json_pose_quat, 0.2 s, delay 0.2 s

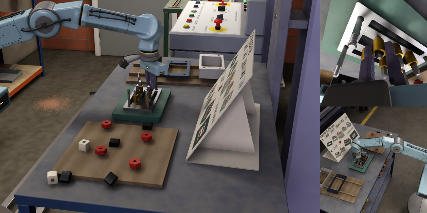R 753 156 68, 0 0 -100, 70 -71 0, 16. Base. Camera 1021 -1163 615, -16 89 -43, 98 17 0
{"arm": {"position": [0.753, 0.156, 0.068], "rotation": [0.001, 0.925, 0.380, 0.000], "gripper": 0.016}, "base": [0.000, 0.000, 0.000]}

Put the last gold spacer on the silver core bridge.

{"arm": {"position": [0.753, 0.157, 0.054], "rotation": [0.001, 0.925, 0.380, 0.001], "gripper": 0.000}}
